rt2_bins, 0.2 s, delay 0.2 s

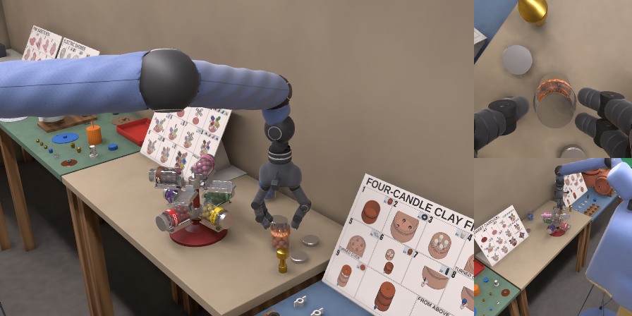R 848 -489 87, -1 -1 -100, -62 79 0, 52, tips 0 -38 176, 15 37 178, -15 37 178. Base. Camera -6 -1582 899, 50 76 -41, 82 -57 -5

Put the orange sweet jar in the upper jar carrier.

0 128 128 128 128 128 128 186 128 129 128 128 126 128 128 127 128 128 128 128
